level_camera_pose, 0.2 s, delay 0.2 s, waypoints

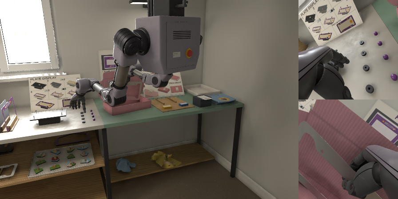R -213 415 1832, -19 96 20, -57 -27 78, 0, tips 16 43 122, 21 55 124, 5 54 125, -12 65 121, -29 52 109. L -488 502 1479, 0 100 0, 65 0 -76, 96, tips 15 12 123, 26 -105 124, 5 -106 125, -16 -106 122, -40 -102 103. Base. Camera 610, -1 29 96, 100 2 0
R447604708481596520443473578000t500500500i500500500m500500500r500500500l500500500 L378626620500600500565500424096t500500500i500500500m500500500r500500500l500500500 B500500500

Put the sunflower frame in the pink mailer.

R448618704483597518446476581000t501505498i500498499m500499500
